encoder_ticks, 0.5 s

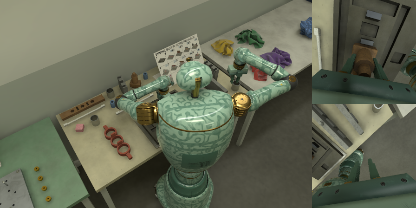R joints 106 76 -82 128 149 -128 99, 351 -328 1109, 0 1 -100, 0 -100 -1, 24. L joints 61 33 -69 119 111 -130 63, 381 120 923, 0 0 -100, -87 -49 0, 48. Torso joints 348. Base. Camera -735 226 2221, 65 -3 -76, -9 -99 -4
3257,2914,1116,3506,3738,597,3174,24,2740,2427,1268,3403,3310,568,2769,48,348,0,0,2048

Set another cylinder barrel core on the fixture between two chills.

3257,2914,1116,3506,3738,597,3174,24,2742,2427,1266,3403,3311,569,2770,63,348,0,0,2048
